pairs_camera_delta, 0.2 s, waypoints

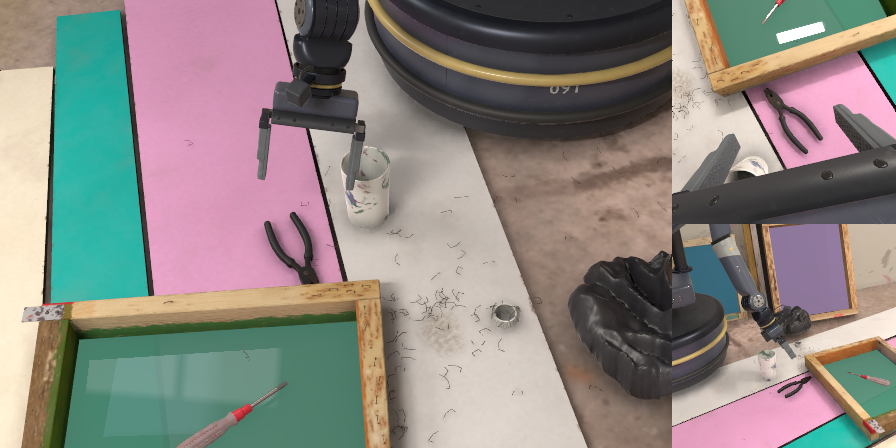R -40 -67 1312, -13 91 39, -99 -12 -5, 110. Camera 1116, -7 -65 -76

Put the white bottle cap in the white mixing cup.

position x=+119 y=+76 z=-77 rotation rx=+14.2 ry=+22.8 rz=+14.9
